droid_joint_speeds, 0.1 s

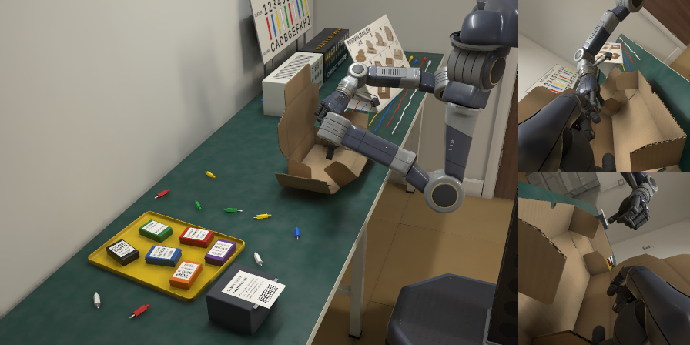R joints 39 35 -59 74 88 -63 -105, 539 -45 77, 46 38 -80, -21 92 32, 29, tips 16 16 107, 16 78 107, 6 43 74, -10 40 66, -21 39 60. L joints 66 21 -57 101 76 -88 -84, 437 142 128, 33 -32 -89, -4 93 -36, 30, tips 16 -16 107, 16 -78 107, 6 -43 74, -10 -40 66, -21 -39 60. Torso joints 592. Base. Camera -7 1482 858, 40 -77 -50, -90 -43 -5

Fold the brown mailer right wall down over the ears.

[0.00, 0.00, 0.00, 0.00, 0.00, 0.00, 0.00, 0.69, 0.000, 0.000, 0.000, 0.000, 0.000, 0.000, 0.000, 0.000, 0.000, 0.000, 0.000, 0.000, 0.000, 0.000, 0.000, 0.14, 0.09, 0.13, -0.23, 0.44, -0.34, -0.67, 0.69, 0.000, 0.000, 0.000, 0.000, 0.000, 0.000, 0.000, 0.000, 0.000, 0.000, 0.000, 0.000, 0.000, 0.000, 0.000, 0.000, 0.000, 0.000, 0.00]
